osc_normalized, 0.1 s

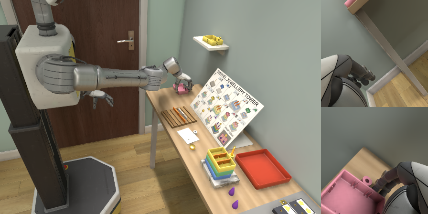R 768 152 825, 0 -1 -100, 100 1 0, 72, tips 11 7 134, 25 96 135, 7 95 135, -11 43 72. L 246 311 667, 13 5 -99, -99 5 -13, 104, tips 9 10 133, 25 -112 135, 7 -113 135, -11 -113 131. Base. Camera 182 -943 1550, 30 76 -58, 94 -33 6

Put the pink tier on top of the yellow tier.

[0.000, 0.000, 0.000, 0.000, 0.000, 0.000, -0.11, 0.003, 0.027, 0.000, 0.000, 0.000, 0.000, 0.000, -0.008, -0.003, 0.000, 0.000, 0.000, 0.000, 0.000, 0.000, 0.000, 0.000, 0.000, -1.00, 0.000, 0.000, 0.000, 0.000, 0.000, 0.000, 0.000, 0.000, 0.000, 0.000, 0.000, 0.000, 0.000, 0.000, 0.000]
